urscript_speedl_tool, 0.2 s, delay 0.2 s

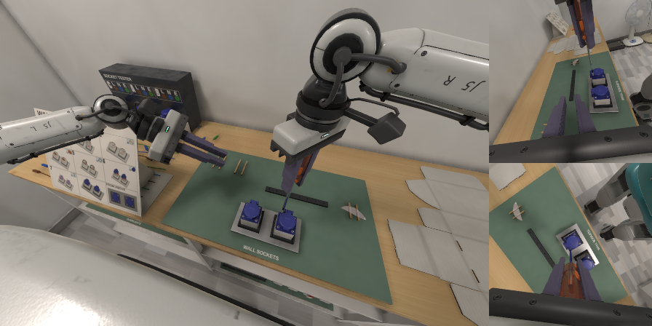R 110 305 218, 0 100 0, -84 0 -53, 25. L -67 330 322, 83 55 0, -12 19 -97, 20. Base. Camera 545, 0 74 68, 100 0 0

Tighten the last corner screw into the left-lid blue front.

speedl(in_tool([-0.001, 0.000, 0.022, 0.00, 0.00, 0.00]), a=5) # right
rq_move(255) # right
speedl(in_tool([0.000, 0.000, 0.000, 0.00, 0.00, 0.00]), a=5) # left
rq_move(215) # left
set_base([0.000, 0.000, 0.00])
